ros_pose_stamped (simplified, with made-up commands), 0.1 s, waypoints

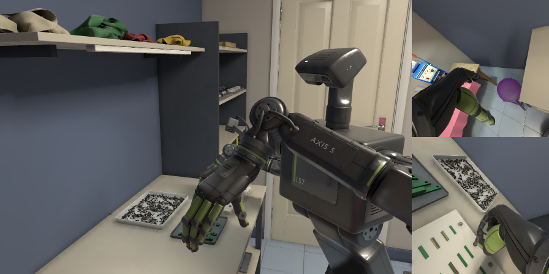R 82 -640 57, 1 0 -100, 85 -53 1, 0, tips 18 39 107, 19 53 108, 7 45 65, -10 41 59, -21 41 53. L 488 133 362, 0 0 -100, -100 0 0, 96, tips 15 12 123, 21 -106 124, 4 -106 125, -13 -107 122, -28 -104 102. Base. Camera 748 575 662, -46 -85 -24, -88 48 -1
right_pose: {position: {x: 0.0819, y: -0.6401, z: 0.0567}, orientation: {x: 0.875, y: 0.485, z: 0.004, w: 0.004}}
right_gripper: {position: 0.0000}
right_thumb: {thumb_x: 0.0178, thumb_y: 0.0387, thumb_z: 0.1067}
right_index: {index_x: 0.0193, index_y: 0.0529, index_z: 0.1082}
right_middle: {middle_x: 0.0065, middle_y: 0.0446, middle_z: 0.0653}
right_ring: {ring_x: -0.0101, ring_y: 0.0414, ring_z: 0.0585}
right_little: {little_x: -0.0214, little_y: 0.0408, little_z: 0.0530}
left_pose: {position: {x: 0.4876, y: 0.1332, z: 0.3620}, orientation: {x: 0.707, y: -0.707, z: -0.001, w: 0.000}}
left_gripper: {position: 0.0960}
left_thumb: {thumb_x: 0.0151, thumb_y: 0.0120, thumb_z: 0.1231}
left_index: {index_x: 0.0211, index_y: -0.1056, index_z: 0.1242}
left_middle: {middle_x: 0.0040, middle_y: -0.1062, middle_z: 0.1253}
left_ring: {ring_x: -0.0125, ring_y: -0.1069, ring_z: 0.1215}
left_little: {little_x: -0.0281, little_y: -0.1044, little_z: 0.1022}
base: {forward: 0.0000, left: 0.0000, turn_left: 0.000}

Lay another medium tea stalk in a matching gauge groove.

right_pose: {position: {x: 0.0257, y: -0.6415, z: 0.0549}, orientation: {x: 0.924, y: 0.383, z: 0.004, w: 0.004}}
right_thumb: {thumb_x: 0.0178, thumb_y: 0.0429, thumb_z: 0.1050}
right_index: {index_x: 0.0192, index_y: 0.0493, index_z: 0.1064}
right_middle: {middle_x: 0.0065, middle_y: 0.0447, middle_z: 0.0659}
right_ring: {ring_x: -0.0095, ring_y: 0.0410, ring_z: 0.0587}
right_little: {little_x: -0.0206, little_y: 0.0399, little_z: 0.0537}
left_pose: {position: {x: 0.4880, y: 0.1334, z: 0.3619}, orientation: {x: 0.707, y: -0.707, z: 0.000, w: 0.000}}
base: {forward: -0.0001, left: 0.0000, turn_left: -0.001}
